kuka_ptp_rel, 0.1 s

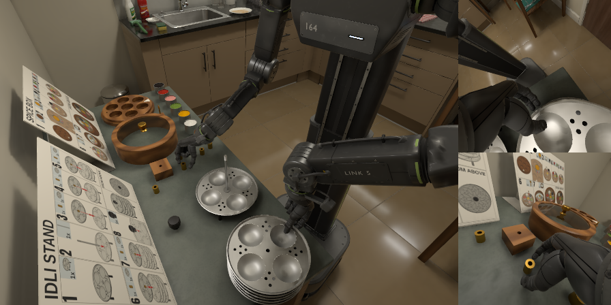R joints -10 13 -14 97 -31 -66 109, 434 -275 23, 39 11 -91, 27 -96 0, 22, tips 13 14 105, 13 61 105, 5 36 62, -8 34 56, -17 33 50. L joints 68 35 -114 101 66 -61 -106, 405 141 69, 54 -1 -84, 84 -2 54, 26, tips 13 -20 105, 20 -58 105, 5 -58 106, -8 -34 56, -18 -33 50. Torso joints 920. Base. Camera 746 297 632, -50 -55 -67, -72 69 -2

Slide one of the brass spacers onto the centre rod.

R: PTP_REL {A1 0.10, A2 0.04, A3 -0.12, A4 -0.13, A5 0.00, A6 -0.01, A7 0.13}
R: GRIP(16.7)
R: SET_thumb({thumb_x 0.0, thumb_y 1.1, thumb_z 0.0})
R: SET_index({index_x 0.0, index_y -1.5, index_z 0.0})
L: PTP_REL {A1 -0.13, A2 0.27, A3 -0.18, A4 0.89, A5 -0.65, A6 -0.11, A7 0.81}
